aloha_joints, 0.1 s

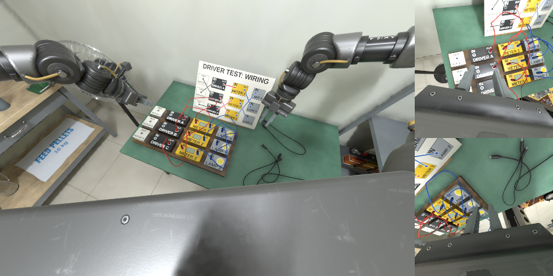R joints 105 47 -122 109 -59 21 20, 451 -290 232, -19 26 -94, -75 -66 -3, 20. L joints 102 47 -115 107 -40 -1 98, 583 221 273, 33 -43 -84, -79 -62 0, 41. Torso joints 871. Base. Camera 115 -5 729, 49 -5 -87, -9 -100 0
[1.788, 0.812, -2.011, 1.876, -0.693, -0.023, 1.718, 0.37, 1.836, 0.821, -2.125, 1.898, -1.037, 0.364, 0.341, 0.18, 0.871, 0.000, 0.000, 0.000]

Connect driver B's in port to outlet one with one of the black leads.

[1.789, 0.811, -2.011, 1.874, -0.693, -0.022, 1.718, 0.37, 1.803, 0.946, -2.138, 1.834, -1.030, 0.338, 0.487, 0.18, 0.870, 0.000, 0.000, 0.000]
